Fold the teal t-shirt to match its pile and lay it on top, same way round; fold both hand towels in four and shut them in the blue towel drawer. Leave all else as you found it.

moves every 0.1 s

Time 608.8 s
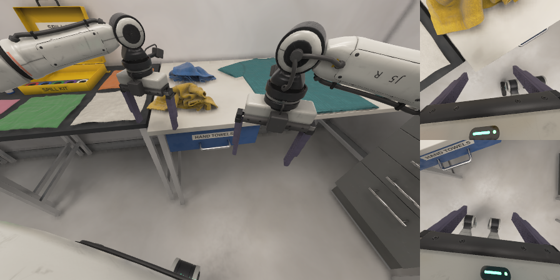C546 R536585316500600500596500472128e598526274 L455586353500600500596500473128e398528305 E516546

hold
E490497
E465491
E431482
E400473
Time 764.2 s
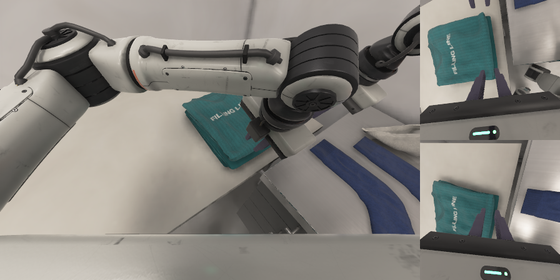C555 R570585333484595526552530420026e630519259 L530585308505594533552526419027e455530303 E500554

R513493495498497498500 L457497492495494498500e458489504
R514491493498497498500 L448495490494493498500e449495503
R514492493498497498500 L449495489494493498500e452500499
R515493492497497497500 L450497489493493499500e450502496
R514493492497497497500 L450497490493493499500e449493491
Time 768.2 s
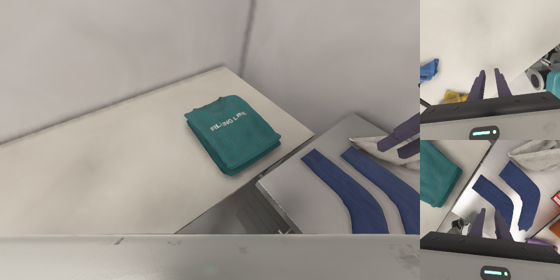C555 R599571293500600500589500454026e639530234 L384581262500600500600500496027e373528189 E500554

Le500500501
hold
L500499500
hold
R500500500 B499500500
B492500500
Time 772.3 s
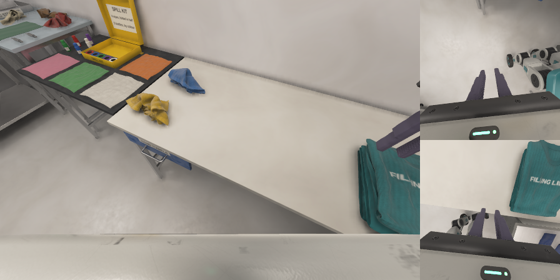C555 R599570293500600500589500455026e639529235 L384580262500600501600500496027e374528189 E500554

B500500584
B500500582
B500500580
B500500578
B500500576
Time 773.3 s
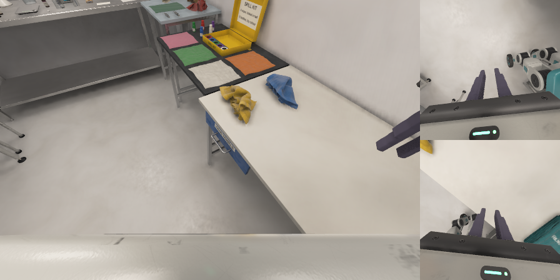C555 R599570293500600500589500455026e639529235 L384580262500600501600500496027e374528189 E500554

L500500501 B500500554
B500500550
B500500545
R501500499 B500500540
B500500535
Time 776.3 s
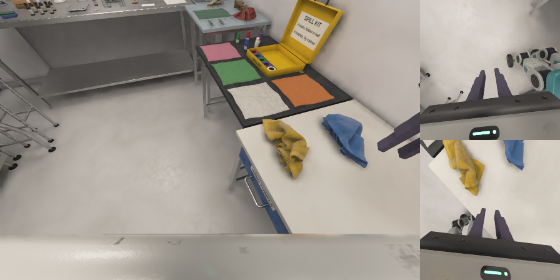C555 R600570293500600500589500454026e639529234 L384580263500600500600500496027e373528190 E500554

L501500500 B508500436
B509499431
R500500500 B509499426
B510499423
B510500421
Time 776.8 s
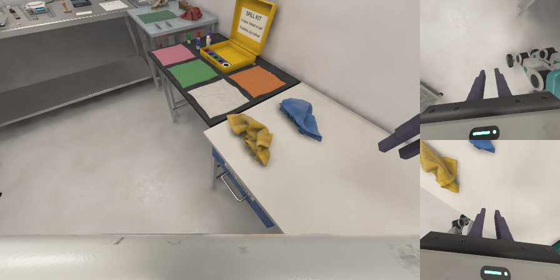C555 R600570293500600500589500454026e639530234 L384580263500600500600500496027e373528190 E500554

R500500500 B510500421
B509499422
B509499425
B509499429
B508500434
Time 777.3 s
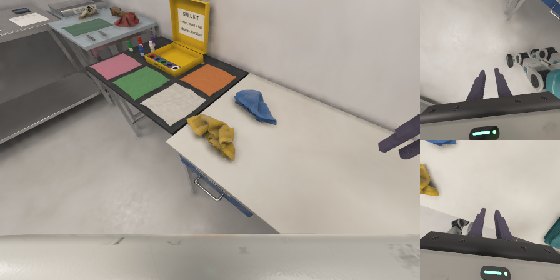C555 R600570293500600500589500454026e639530234 L384580263500600500600500496027e373528190 E500554

B507500441
B506500449
R500500500 B505499457
B504499466
B503500477
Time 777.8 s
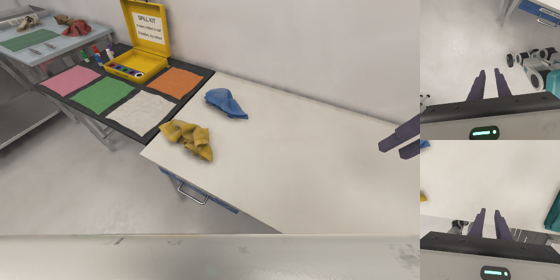C555 R600570293500600500589500454026e639530234 L384580263500600500600500496027e373528190 E500554

R499500501 L499500499 B502500487
hold
hold
hold
hold
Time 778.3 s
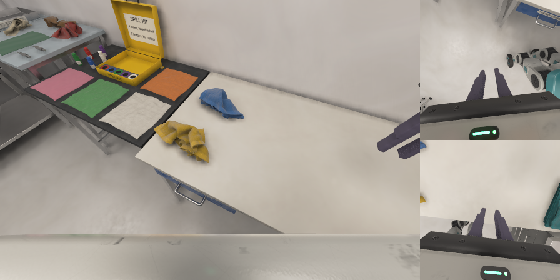C555 R599570293500600500589500454026e639529235 L384580263500600500600500496027e373528190 E500554

hold
hold
B500500492
B500500477
B500500460
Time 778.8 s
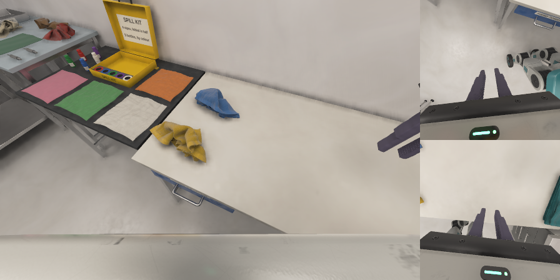C555 R600570293500600500589500454026e639529237 L384580263500600500600500496027e374528188 E500554

R501500499 L501500501 B500500447
R501500499 B500500438
B500500434
B500500435
B500500442
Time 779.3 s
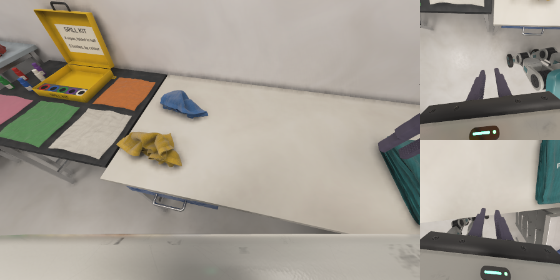C555 R600570293500600500589500454026e638530237 L384580263500600500600500496027e374528187 E500554

B500500452
B500500467
B500500484
R499500501 L499500499
hold
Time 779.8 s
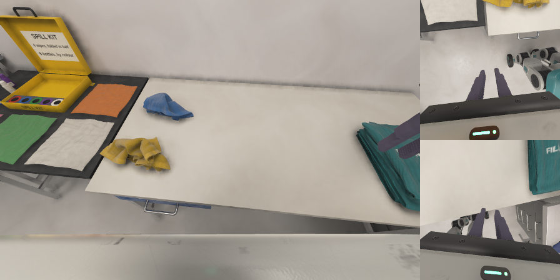C555 R599570293500600500589500454026e639529234 L384580263500600500600500496027e373528190 E500554

hold
hold
R481504503500501500514 L504500516501506499517
R461508507 L508501532502513498500
R452510509500501500500 L509503539502515498500
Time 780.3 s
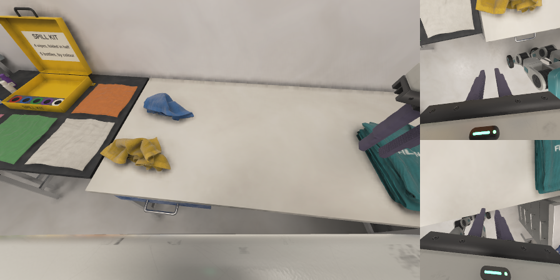C555 R589573295500600500588500453038e638526239 L386581271502600502599498484038e370528196 E500554

R453510508 L510503537502515498500
R454510507500502501500 L511502535502515498500
R454511507e483477535 L511503535502515498500
R454512508500501501500 L512504535503514498500
R454511508501501501500 L513505534503514497500
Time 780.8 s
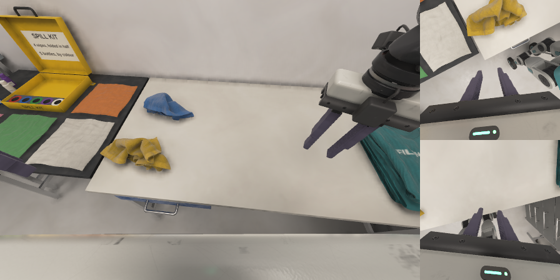C555 R564579299501600499587499451040e630514259 L393583291507600504590495457044e364530216 E500554

R454512507501502501500 L513504533503515497500
R454512508 L514505532503515498500
R455513508500501501500e467489536 L515505530503515498500
R455514507500502501500e464490534 L516505529502515498500
R455514506499502501500 L517505529502515497500
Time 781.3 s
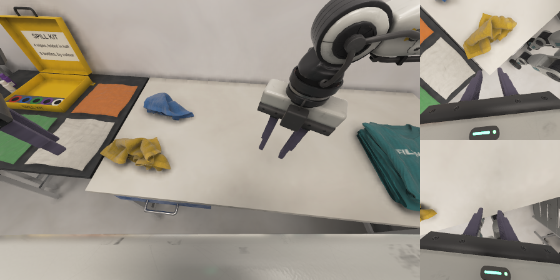C555 R539586303501600499585499448040e612508280 L401585308513599505574493433044e364533235 E500554

R454514507498502502500 L519506529501515497500
R454515506498502503500 L519507528501516497500
R454516506498502503500 L520507527501516496500
R453516506498502503500e460506522 L520507526501516496500e509503530
R453516506e459506519 L520508526501516496500
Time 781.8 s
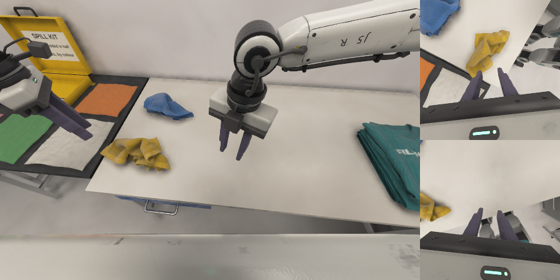C555 R514594306497600495584499445040e590510295 L412589322521598500549490414044e368537253 E500554

R455517506499501502500e460510517 L520509525501516496500
R455518505498502503500e462513514 L521511524501516496500
R456519505498502503500 L521512523501516497500
R457520505498502502500 L521513522501516497500
R459520505498502502500 L520514521501516496500
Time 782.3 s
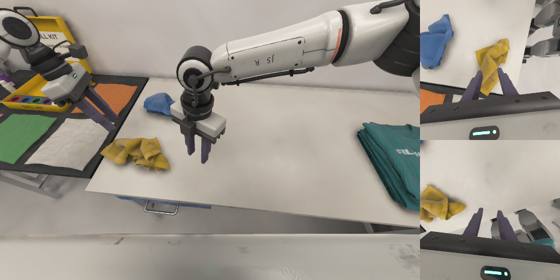C555 R490605308494599490582499442040e568517303 L423595335527596493520488403044e376540269 E500554

R460520505498502503500 L520515520501516496500
R462520505499502504500 L520518519502516496500
R463521505499502504500 L521522517502516496500
R465523505500501504500 L522529514502517496500
R466524504500501505500 L524535512502517495500
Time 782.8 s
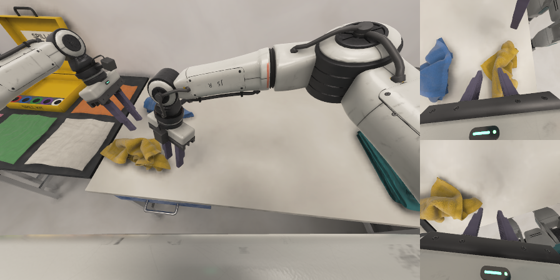C555 R469617311488598488580503440040e550529304 L435608344532594486487489401044e388546282 E500554

R468525504500502505500 L525541510502517495500
R471524504500502505500 L524541508503516496500
R482515502 L515526505502510498500
L504508502501503499500
hold
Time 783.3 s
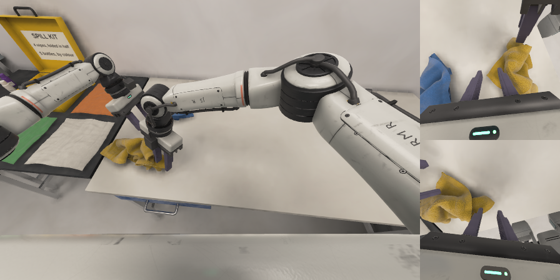C555 R459625312482598488578507438040e541538302 L443622347534592482468493405044e397554288 E500554

hold
hold
hold
hold
R500508500 L500510500
R500517500 L501520501
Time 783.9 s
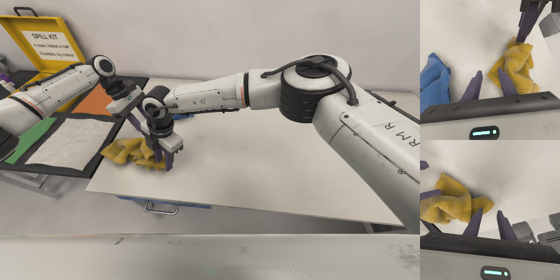C555 R459627312482598488578507438040e541538302 L443624347534592482469493405044e397554288 E500554

R499520500 L501524501
R500519501 L500523501e505505501
R500519500 L500523500
R500518500 L500521501
R500512499 L500513501
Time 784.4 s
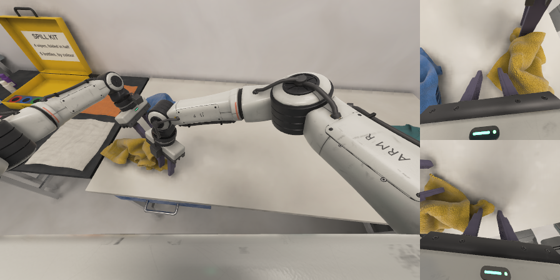C555 R459636312482598488578507438040e539545301 L443637348534592482469493405043e401559289 E500554

hold
L500502500
hold
hold
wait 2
R499504501502500503488 L499502497499500501485
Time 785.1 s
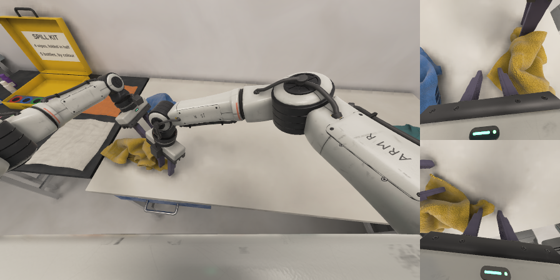C555 R459636312481598489578508438040e540545301 L443637348534592482469493405044e401559289 E500554

R497503503505500507500 L498502494498500501500
R498503502504500506500 L497502494
R499502501 L498502496
hold
hold
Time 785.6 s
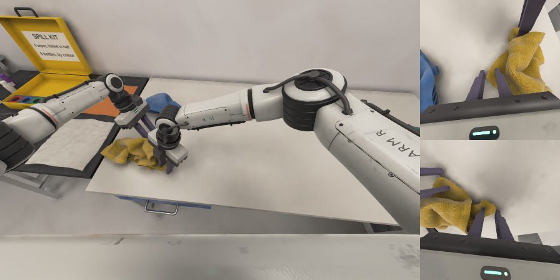C555 R458636313473596495577518439028e545544302 L442637346533592481469492405028e400559288 E500554

hold
hold
R498502501501500501490 L498501496497500501490
R496502503503500503490e501496501 L498501494494500502490
R497501503502500503490 L498502495495500501490
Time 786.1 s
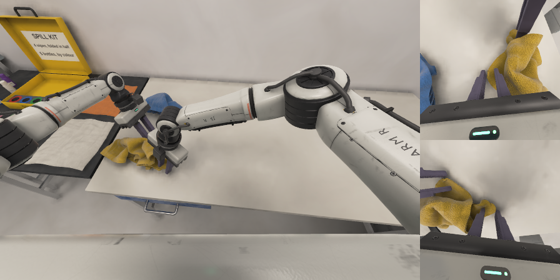C555 R457636314470595497577522440028e545542303 L442636345532592477469487406019e401559289 E500554

L499502497498500500490
R500502500500500500494
hold
hold
hold
hold
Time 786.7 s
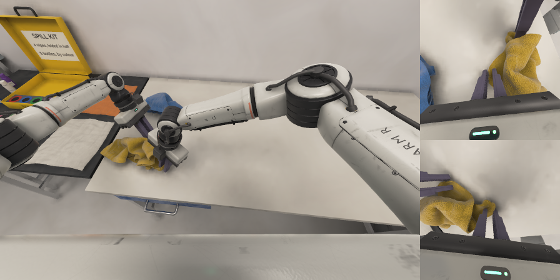C555 R457635314469595498576523440015e545542303 L442636345532592476469487406014e402559289 E500554

R499502501501500501492 L499501497498500501493
R498501501502500502492 L498501495496500502493
R499501501 L499501497497501501495
L499501499
hold
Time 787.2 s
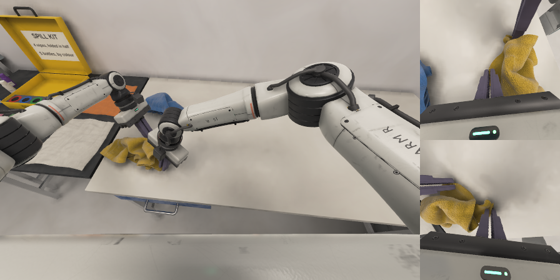C555 R456635314467594499576526440007e546542303 L442636343531591473469483407005e403559290 E500554

hold
hold
hold
hold
R511493498499503498500 L500485500502499501500
R522483495497506497500 L501468500505499501500
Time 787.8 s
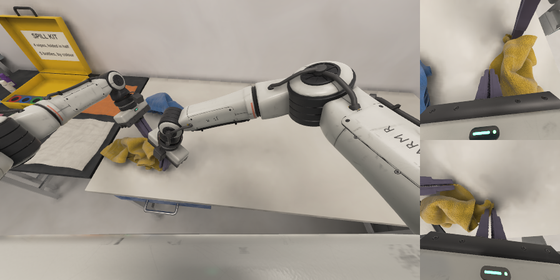C555 R458634314468595499575525439006e547540303 L442634343530592474469483406003e402558289 E500554

R527478495497508496500 L501460500506499500500
R526477495497508496500 L502462499505499499500e482483492
R525476497497508497500 L503464500505499499500e484483492
R525475498497508497500 L503466500505498500500
R524475500498509498500 L503468499504497500500
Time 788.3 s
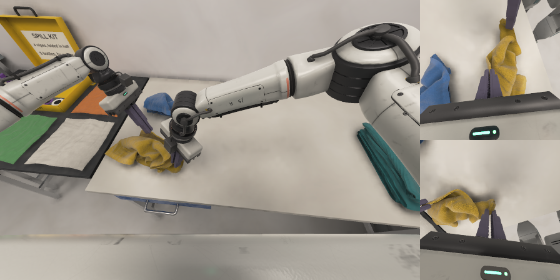C555 R472622312474596499566517427006e559528304 L443613343531594485472494404003e391550285 E500554

R524474501499510500500 L503469498503496500500
R524473503499510500500 L504470498502496500500
R524472505499509500500 L505471498502496500500
R524472506499509500500 L505472498502496500500
R524472506499510500500 L505472498503496500500
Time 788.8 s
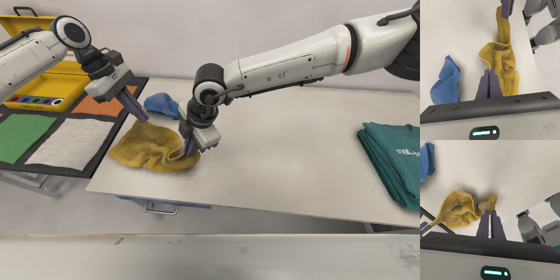C555 R485606314473596503552517416006e574518302 L445597342531595492479499402003e387544282 E500554

R524472506499510500500 L505473497503496500500
R524471507499510500500 L505474497502496500500e496487498
R524471507499510500500e524482488 L506474498502496500500
R525472507500510500495e524481486 L506474498503496500500
R525472506500509500500 L507474497503496499500
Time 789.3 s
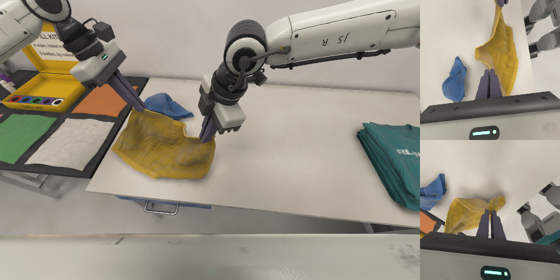C555 R498591317473596507534516407006e587508296 L448583341531595500487504401003e385538281 E500554

R524472505500508501500 L507474497503498499500
R524472506501507501500 L507474498503499500500
R524473506501506501500 L507475498503500500500
R524473506501506501500 L508475499503500499500
R524472506501506501500 L509476498503500499500
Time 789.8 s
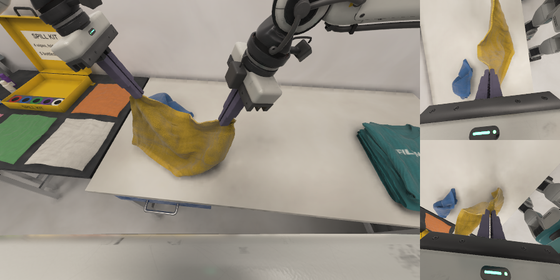C555 R512575321472595512521518404004e601504287 L452569339532595506489510401003e386534282 E500554

R524472506501506501500 L509475498503500500500
R524472506501506501500 L510475499503500500500
R524472506502507501500e517492481 L510476499503500500500
R525473506502507501500e516493481 L510476499503500499500
R525473506501506501500e515496483 L511476499504500499500
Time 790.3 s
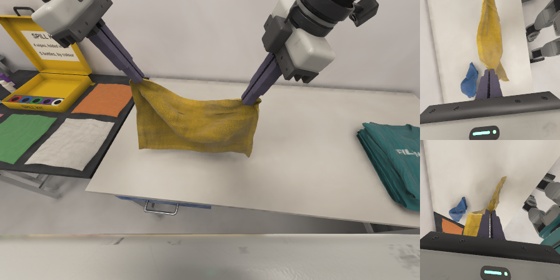C555 R525560324471594518509522403004e611501277 L457555338533594511489515402003e389528284 E500554

R525472506501506501500e513497484 L511476500504500500500
R524472506501507501500 L512477500503500500500
R524472507502506501500 L512477499503500499500
R524472507502506501500 L512477499504500499500
R525472506501507501500 L513478499504500500500
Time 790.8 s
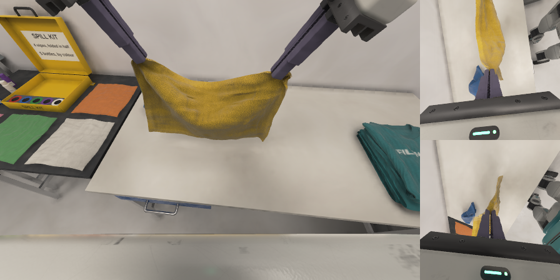C555 R538545327471593524498524403004e617500269 L463543338533593517489522403003e393522287 E500554

R525473506501507501500 L513478500503500500500
R523475506502506501500 L512480500503499500500
R514484504 L508488500
L503496500
hold
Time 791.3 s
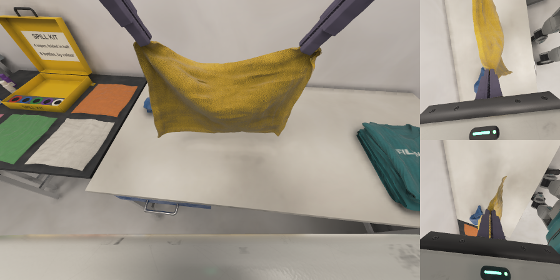C555 R548534329472592528490526404004e620499265 L468534338533592521490526404003e397518289 E500554

hold
hold
hold
hold
hold
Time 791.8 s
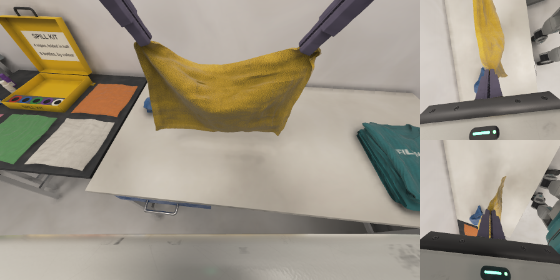C555 R547535329472592528490526404004e620499265 L468535338533592521490526404003e397518289 E500554

hold
hold
hold
R500500500500501500500
hold
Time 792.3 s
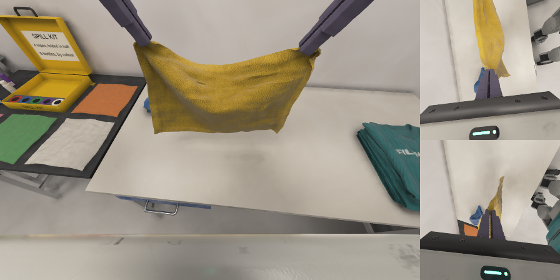C555 R547535329472592528490526404004e620499265 L468535338533592521490526404003e397518289 E500554

hold
hold
hold
hold
hold
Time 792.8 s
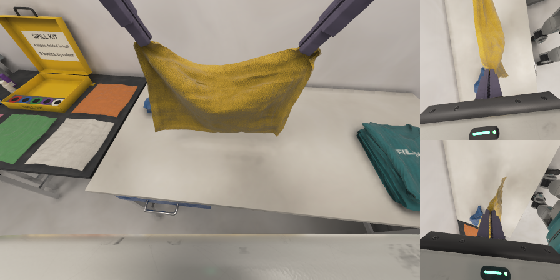C555 R547535329472592528490526404004e620499265 L468535338533592521490526404003e397518289 E500554

hold
hold
hold
hold
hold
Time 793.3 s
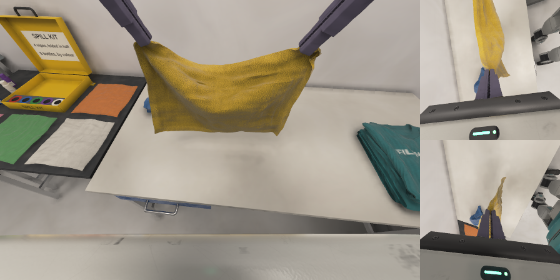C555 R547535329472592528490526404004e620499265 L468535338533592521490526404003e397518289 E500554

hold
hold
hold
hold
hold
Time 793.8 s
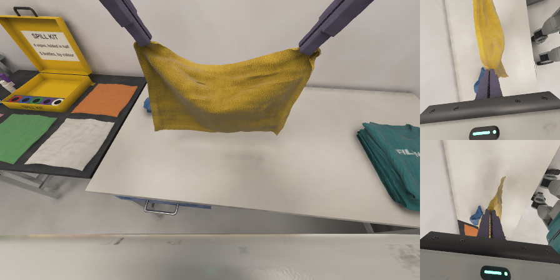C555 R547535329472592528490526404004e620499265 L468535338533592521490526404003e397518289 E500554

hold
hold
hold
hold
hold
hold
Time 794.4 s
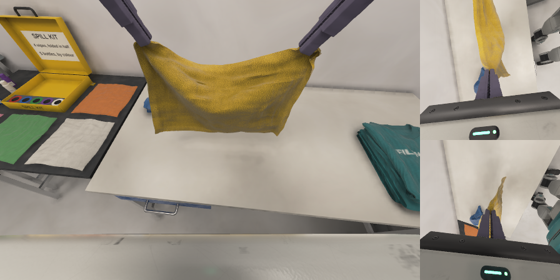C555 R547535329472592528490526404004e620499265 L468535338533592521490526404003e397518289 E500554

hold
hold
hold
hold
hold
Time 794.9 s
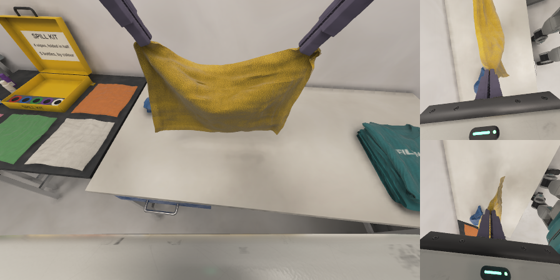C555 R547535329472592528490526404004e620499265 L468535338533592521490526404003e397518289 E500554

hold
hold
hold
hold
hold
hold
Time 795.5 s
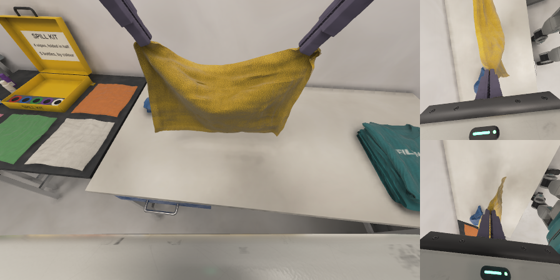C555 R547535329472592528490526404004e620499265 L468535338533592521490526404003e397518289 E500554

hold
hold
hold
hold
R508504510502500501500 L503504510502501499500e500500500
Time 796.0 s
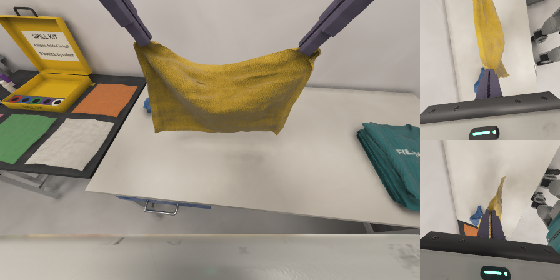C555 R548535330472592528490526404004e620499265 L469535338533592521490526404003e397518289 E500554

R515508519503500502500 L507508520503501498500
R518510523504500502500e507509497 L509510524504501497500
R517510523504499502500e506508497 L509510524504500497500
R516509522505499502500 L508510524504500497500
R517510522505500501500 L510510523504501498500
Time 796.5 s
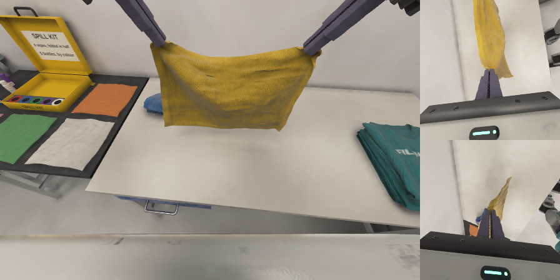C555 R557540342468589534490533406004e623504264 L473540351538589526490532406003e400521292 E500554

R517511523504500501500 L511511523504501498500
R517511523504500501500 L511512523505500498500
R517512523505500501500 L513511523505500498500
R517511524506500500500 L514511524505500498500
R519511526506500500500 L515511526506500499500
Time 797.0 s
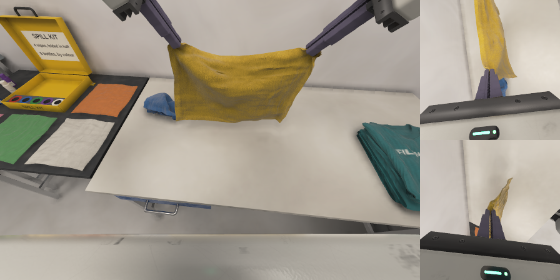C555 R566547355467585541490540409004e625510265 L480546364541585533490540409003e405525295 E500554

R520512527506500500500 L516512528506500499500
R518513526506500499500 L515512526506500499500
R515514522506501499500 L513513522506499499500
R510516514505501499500 L508516515506499499500e502508502
R505519507504500500500e504506496 L505520508504500499500e495509500
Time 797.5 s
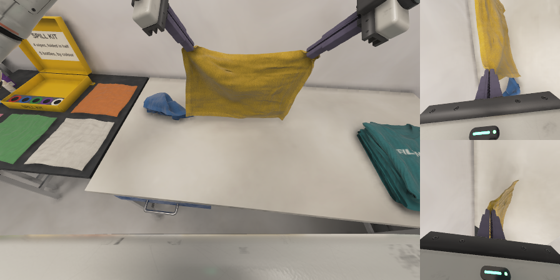C555 R574554366468581549490549413004e626515266 L487554375542581541491549413003e410528298 E500554

R502523502 L501524502
R500526497500500500500 L500526497
R499526488498500500500 L498525488499500500500
R498521479498500500500 L497521479498500501500
R497518474498500500500 L497518474497500501500
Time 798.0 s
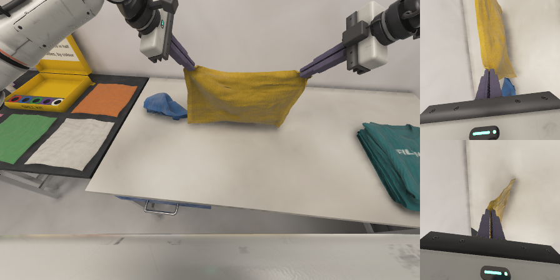C555 R574568360468582548490548413004e630519262 L486567370542581540490548413003e405536296 E500554

R497517474498500500500 L498517474497500500500
R497517475497500500500 L497517475497500500500
R497516474497500500500 L497516474
R497515473498500501500 L497515473498500500500
R498515474498500501500 L497515474498500500500
